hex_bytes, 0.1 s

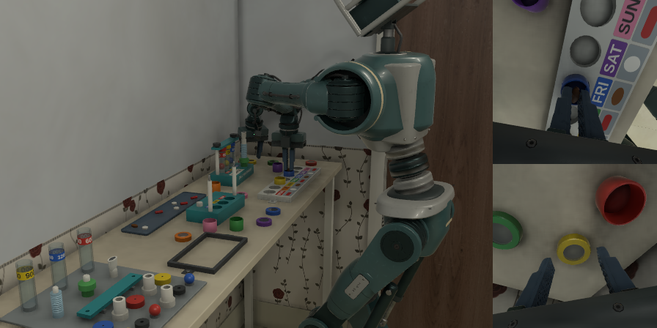R 10 527 2104, -10 97 23, -92 0 -39, 56. L 140 506 1865, 0 100 0, 93 0 -36, 10. Base. Camera 557, 0 26 97, 100 1 0

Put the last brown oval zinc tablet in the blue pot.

80280182A8008008007DD800800800800800800EF3800800800
